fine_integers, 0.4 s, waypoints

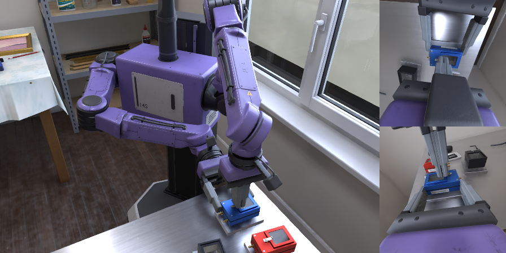R 374 375 34, 62 75 -24, 77 -64 0, 80. L 399 394 70, 0 0 -100, -73 68 0, 1. Camera 905 529 630, -73 -38 -57, -46 89 0
37417,37488,3427,-19291,-9108,-15111,8000,39861,39403,6978,12493,-28807,54,97

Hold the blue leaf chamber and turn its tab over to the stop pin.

37427,37509,3415,-19288,-9126,-15117,9400,39959,39463,6961,12497,-28806,40,1594
